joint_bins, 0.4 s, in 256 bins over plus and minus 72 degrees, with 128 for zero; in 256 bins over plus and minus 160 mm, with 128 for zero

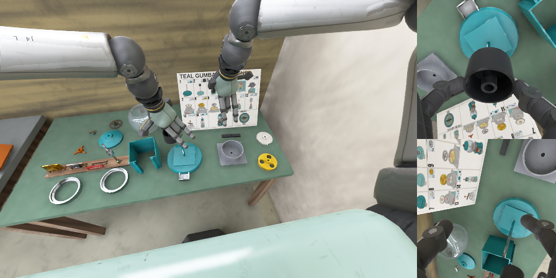R joints 123 31 -116 107 -65 6 -29, 594 -134 338, 34 7 -94, -91 -23 -35, 78, tips 0 -49 145, 23 102 129, 0 47 147, -23 102 129. L joints 114 24 -113 107 -64 12 41, 526 65 269, 11 -12 -99, 67 74 -1, 51, tips 0 38 145, 23 -88 141, 0 -31 146, -23 -88 141. Torso joints 728. Base. Camera 126 -13 728, 59 -10 -80, -17 -99 0

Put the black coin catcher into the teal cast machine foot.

128 128 128 128 128 128 128 159 128 128 128 128 128 128 128 128 128 128 128 128 124 127 128 123 138 120 126 73 128 128 128 128 128 128 128 128 128 128 128 128 127 128 128 128
